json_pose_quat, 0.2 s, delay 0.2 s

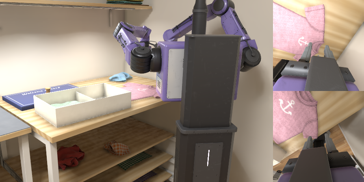R 437 32 136, 0 0 -100, 23 -97 0, 44. L 635 155 150, 0 0 -100, 69 -72 0, 44. Base. Camera -1084 401 455, 96 -11 -27, -11 -99 1
{"right": {"position": [0.437, 0.032, 0.136], "rotation": [0.000, -0.994, -0.114, 0.002], "gripper": 0.044}, "left": {"position": [0.635, 0.155, 0.150], "rotation": [0.000, 0.928, 0.372, 0.000], "gripper": 0.044}, "base": [0.000, 0.000, 0.000]}

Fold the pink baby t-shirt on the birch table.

{"right": {"position": [0.435, 0.030, 0.136], "rotation": [0.000, -0.994, -0.114, 0.000], "gripper": 0.043}, "left": {"position": [0.632, 0.153, 0.151], "rotation": [0.000, 0.930, 0.368, 0.000], "gripper": 0.043}, "base": [0.014, 0.000, 0.019]}
